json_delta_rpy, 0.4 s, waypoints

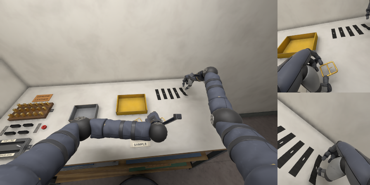R 733 -353 59, -4 10 -99, 98 21 -1, 13, tips 15 27 124, 15 66 125, 6 44 74, -10 40 66, -21 39 60. L 443 -120 43, 17 -39 -91, -92 -40 0, 21, tips 17 -21 107, 17 -70 108, 6 -44 67, -10 -42 59, -21 -40 54. Base. Head 0 46. Camera 130 0 620, 69 0 -72, 0 -100 0

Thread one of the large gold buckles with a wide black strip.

{"right": {"position": {"x": -1.2, "y": -2.3, "z": -40.7}, "rotation": {"roll": 0.0, "pitch": -0.1, "yaw": -0.5}, "thumb": {"thumb_x": -0.2, "thumb_y": -0.4, "thumb_z": 0.0}, "index": {"index_x": -0.3, "index_y": 0.5, "index_z": 0.1}, "middle": {"middle_x": -0.2, "middle_y": -0.1, "middle_z": -0.6}, "ring": {"ring_x": -0.2, "ring_y": 0.0, "ring_z": 0.2}, "little": {"little_x": 0.3, "little_y": 0.0, "little_z": 0.1}}, "left": {"position": {"x": 0.1, "y": -0.2, "z": 0.0}, "grip": 0.17, "thumb": {"thumb_x": -0.4, "thumb_y": -2.7, "thumb_z": -1.4}, "index": {"index_x": 0.5, "index_y": 3.9, "index_z": -1.4}, "middle": {"middle_x": 0.0, "middle_y": 0.0, "middle_z": 0.1}, "ring": {"ring_x": -0.1, "ring_y": -0.1, "ring_z": -0.7}, "little": {"little_x": 0.5, "little_y": 0.1, "little_z": 0.0}}}
